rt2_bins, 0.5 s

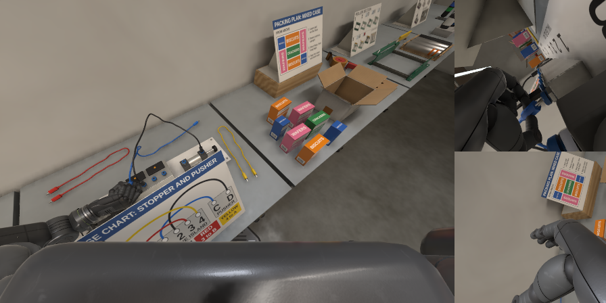R 364 -183 643, 52 85 -7, 82 -51 -27, 96, tips 15 -12 123, 21 106 124, 4 106 125, -13 107 122, -28 104 102. L 289 357 100, 98 -11 -14, 12 99 7, 2, tips 18 -34 106, 19 -57 108, 6 -45 62, -10 -43 55, -22 -43 50. Base. Head 0 56. Camera 66 1 640, 55 0 -83, 0 -100 0

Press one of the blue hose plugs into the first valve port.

0 128 128 128 128 128 128 0 128 128 128 128 128 128 128 128 128 128 128 128 128 128 128 126 128 124 128 128 128 255 128 128 128 128 128 128 128 128 129 128 128 128 128 128 128 128 128 128 128 128
